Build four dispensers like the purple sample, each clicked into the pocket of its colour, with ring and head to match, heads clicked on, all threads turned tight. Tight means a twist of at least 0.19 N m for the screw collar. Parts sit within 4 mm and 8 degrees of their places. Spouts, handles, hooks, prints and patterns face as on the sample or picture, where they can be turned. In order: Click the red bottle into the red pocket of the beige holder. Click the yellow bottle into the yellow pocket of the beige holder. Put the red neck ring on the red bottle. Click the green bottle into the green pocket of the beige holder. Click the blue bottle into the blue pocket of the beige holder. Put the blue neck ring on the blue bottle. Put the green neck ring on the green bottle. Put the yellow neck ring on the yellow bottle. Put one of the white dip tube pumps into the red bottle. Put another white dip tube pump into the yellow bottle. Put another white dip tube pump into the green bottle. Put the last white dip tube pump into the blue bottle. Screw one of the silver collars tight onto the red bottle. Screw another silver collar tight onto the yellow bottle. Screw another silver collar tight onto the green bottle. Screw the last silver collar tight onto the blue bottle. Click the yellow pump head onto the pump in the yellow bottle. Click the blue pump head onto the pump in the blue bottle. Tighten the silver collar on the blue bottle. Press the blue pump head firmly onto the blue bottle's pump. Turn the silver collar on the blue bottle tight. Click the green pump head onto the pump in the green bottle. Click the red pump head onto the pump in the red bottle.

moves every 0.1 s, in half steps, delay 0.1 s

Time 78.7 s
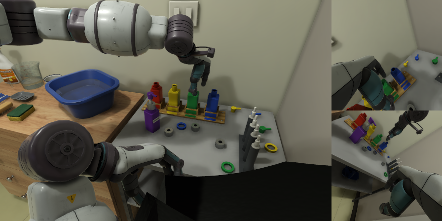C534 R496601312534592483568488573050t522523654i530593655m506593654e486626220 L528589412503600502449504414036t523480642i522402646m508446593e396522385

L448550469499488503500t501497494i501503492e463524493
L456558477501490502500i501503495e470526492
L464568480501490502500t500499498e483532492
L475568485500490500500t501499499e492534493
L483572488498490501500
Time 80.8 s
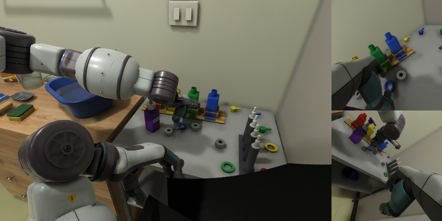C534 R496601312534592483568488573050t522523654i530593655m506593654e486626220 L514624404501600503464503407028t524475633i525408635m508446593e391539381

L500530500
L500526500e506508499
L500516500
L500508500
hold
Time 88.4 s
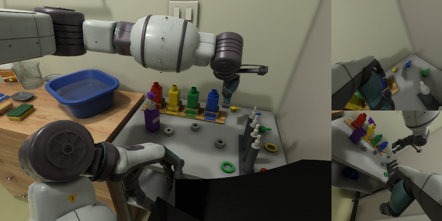C534 R496601312534592483568488573050t522523654i530593655m506593654e486627220 L557598397502600504464505407028t524476633i525408635m508446592e432529383

L487522393e508518494
L482530391497500504500e510524493
L478532393e510526493
L477534396e512528492
L474544399e513536490
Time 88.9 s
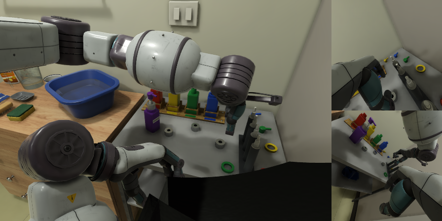C534 R496601312534592483568488573050t522523654i530593655m506593654e486626220 L553603372502600504464504407028t524476633i524408635m508446593e433533381

L478548406e514540487
L482558424e513542485
L488564446e513540485
L494556468
L498538487
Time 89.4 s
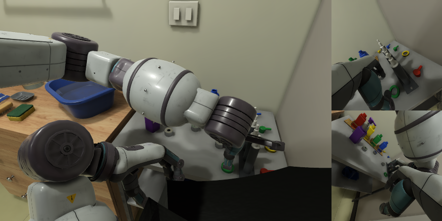C534 R496601312534592483568488573050t522523654i530593655m506593654e486626220 L548618352501600504464504407028t524476633i525408635m508446593e437543378

L501522497
L500512500
hold
hold
hold
L500508500
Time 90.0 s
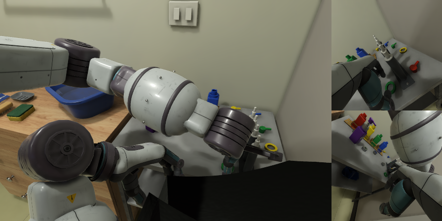C534 R496601312534592483568488573050t522523654i530593655m506593654e486626220 L548622351501600503464503407028t524476633i525408635m508446593e437547377

L497516499497500499500
L497520499
L497520499e499506498
L501526497e503506496
L502528499
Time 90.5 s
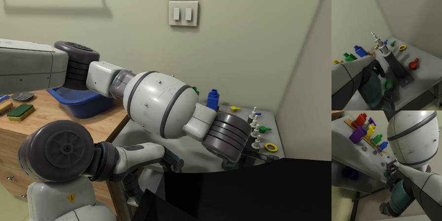C534 R496601312534592483568488573050t522523654i530593655m506593654e486626220 L548627351501600502464502407028t524476633i525408635m508446593e437549376

L500524500
L500516500
hold
hold
hold
Lt500499500i500501500
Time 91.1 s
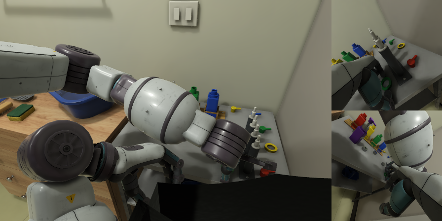C534 R495601312534592483568488573050t522523654i530593655m506593654e486626220 L548630351502600502464503407028t524476633i525408635m508446593e437551375

Lt500495500i501505500
L500504500
L498502501
Lt500497501i500504501
Li500504501
L500504500t500502500i499500500
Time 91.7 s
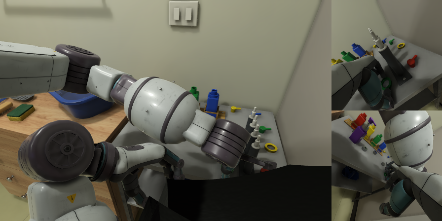C534 R496601312534592483568488573050t522523654i530593655m506593654e486626220 L548630351501600502464502407021t524471633i525414635m508446593e437551375

L500504500t500500499i500501499m500500498
Lt500499499i500502499m500501496
Lt500497500
Li500503500m500500496
Lm500500496
Lt500497500i500504500m500500496
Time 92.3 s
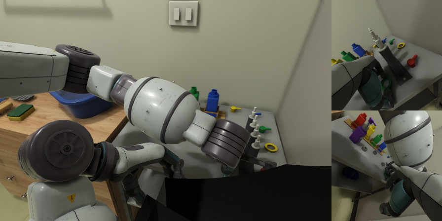C534 R496601312534592483568488573050t522523654i530593655m506593654e486626220 L548630351501600502464502407020t524471633i525414635m508447589e437551375

L500498500m500500496
L500486500
L499470503m500499497
L496442515e492466515
L492422530e482450522
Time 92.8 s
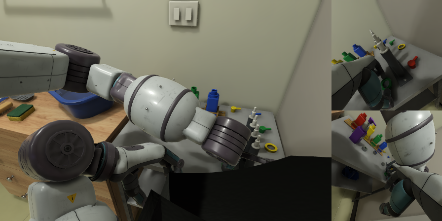C534 R496601312534592483568488573050t522523654i530593655m506593654e486626220 L548627351501600502464502407019t524470634i525415636m508446583e436550376

L485416553m500499499e467442524
L481424573e454446524
L477434591e445450524
L475446601e443454520
L475454605e443458516
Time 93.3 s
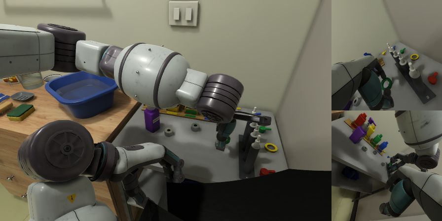C534 R496601312534592483568488573050t522523654i530593655m506593654e486626220 L544608366501600502464502407020t524470634i525415636m508445581e427537382

L475460605e446462512
L473466606e447470510
L474470608e451474508
L473472610e456474505
L473476610e461478503
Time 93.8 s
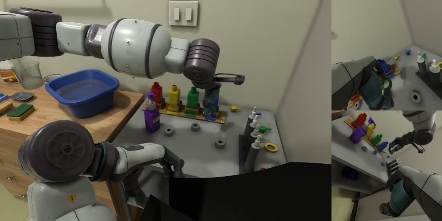C534 R496601312534592483568488573050t522523654i530593655m506593654e486626220 L537597396501600502464502407020t524470634i525415636m508445581e411526385

L473478610e465480501
L472482609e470486501
L475490601e479490501
L478498590e485496501
L484506565
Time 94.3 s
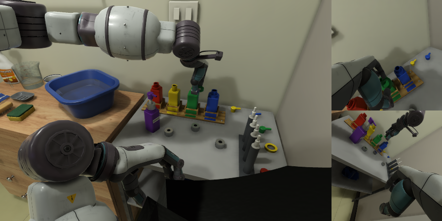C534 R496601312534592483568488573050t522523654i530593655m506593654e486626220 L530593421501600501464502407020t524470634i525415636m508445581e405523385

L490514540
L497514517
L500508504
hold
hold
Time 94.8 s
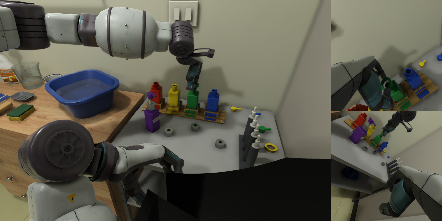C534 R496601312534592483568488573050t522523654i530593655m506593654e486626220 L528595431501600502464502407020t524470634i525415636m508445581e404524385

L500500500
hold
L500502500
L501504502
L501510502502500499500
L501518502
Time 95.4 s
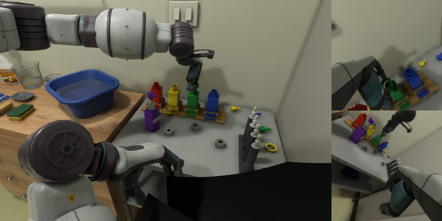C534 R496601312534592483568488573050t522523654i530593655m506593654e486626220 L528596431501600502464502407020t524470634i525415636m508445581e404524385

L500526500
L500528500
L500528500
L500522500e502504499
L500514500
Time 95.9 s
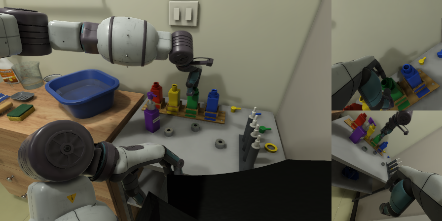C534 R496601312534592483568488573050t522523654i530593655m506593654e486626220 L528603431502600503464503407020t524470634i525415636m508445581e405528385

L500506500
hold
hold
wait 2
L501504502
L501510502
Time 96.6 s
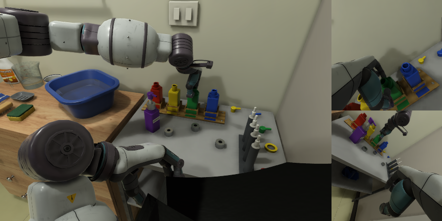C534 R496601312534592483568488573050t522523654i530593655m506593654e486626220 L528604431502600503464503407020t524470633i525415636m508445581e405528385

L500512500
L500500500
hold
hold
hold
